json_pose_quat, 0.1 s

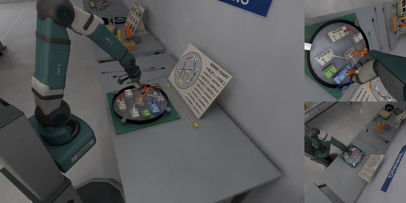R 497 -101 148, 6 -59 -81, 61 66 -44, 1, tips 15 34 125, 18 56 126, 7 45 63. Base. Camera -161 -557 766, 65 40 -65, 52 -85 0
{"arm": {"position": [0.497, -0.101, 0.148], "rotation": [0.125, 0.296, 0.903, -0.284], "gripper": 0.001, "thumb": [0.015, 0.034, 0.125], "index": [0.018, 0.056, 0.126], "middle": [0.007, 0.045, 0.063]}, "base": [0.000, 0.000, 0.000]}

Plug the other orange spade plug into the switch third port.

{"arm": {"position": [0.513, -0.136, 0.151], "rotation": [0.220, 0.423, 0.845, -0.241], "gripper": 0.000, "thumb": [0.017, 0.050, 0.120], "index": [0.019, 0.042, 0.120]}}
